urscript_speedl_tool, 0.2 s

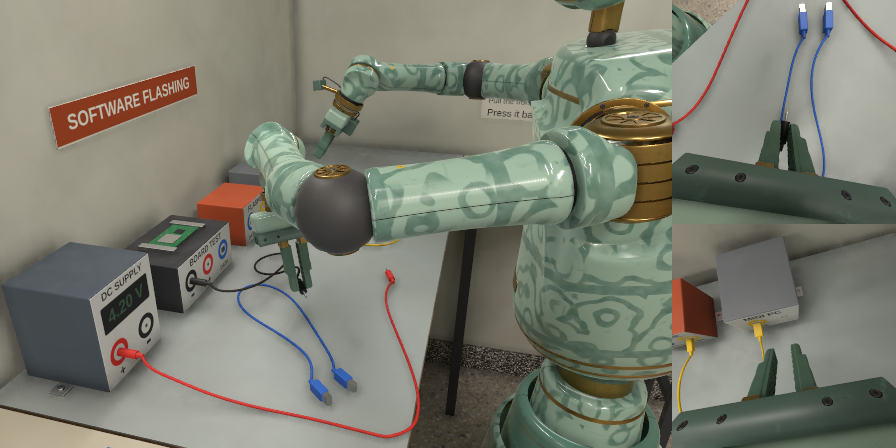R -37 384 1264, -47 87 12, 26 1 97, 20. L -57 441 744, 18 95 -26, -93 8 -36, 11. Base. Camera 511, 0 42 91, 100 0 0

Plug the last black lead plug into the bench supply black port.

speedl(in_tool([0.000, 0.000, 0.000, 0.00, 0.00, 0.00]), a=5) # right
rq_move(209) # right
speedl(in_tool([0.028, 0.058, -0.023, -0.16, -0.18, 0.69]), a=5) # left
rq_move(255) # left
set_base([0.000, 0.000, 0.00])
